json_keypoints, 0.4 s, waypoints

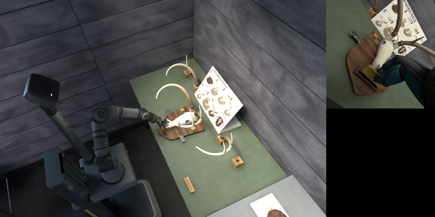R 474 235 81, -2 -10 -100, 100 -7 -1, 0, tips 13 32 104, 20 43 106, 4 43 106. Base. Camera 251 -660 1460, 17 59 -79, 92 -39 -9
{"arm": {"points": [476.6, 247.0, 200.8, 464.3, 236.0, 81.5, 484.2, 234.6, 81.3], "thumb": [12.8, 32.2, 104.4], "index": [19.7, 42.9, 105.8], "middle": [4.5, 43.1, 105.7]}, "base": [0.0, 0.0, 0.000]}

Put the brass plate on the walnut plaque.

{"arm": {"points": [475.6, 261.2, 193.4, 463.4, 236.3, 76.2, 483.4, 235.9, 75.9], "thumb": [15.2, 47.6, 98.5], "index": [18.6, 38.6, 104.3], "middle": [4.4, 37.3, 101.9]}}
